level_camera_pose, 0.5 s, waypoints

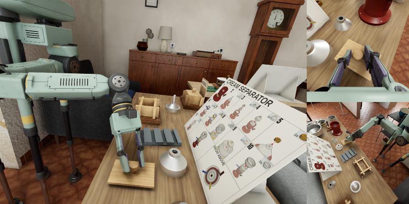R -25 322 330, 32 72 -62, -89 0 -46, 35. Base. Camera 368, 4 37 93, 99 -10 0
R494580332532572438411500454035 B500500500

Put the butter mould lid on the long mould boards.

R494580332532572438411500454016
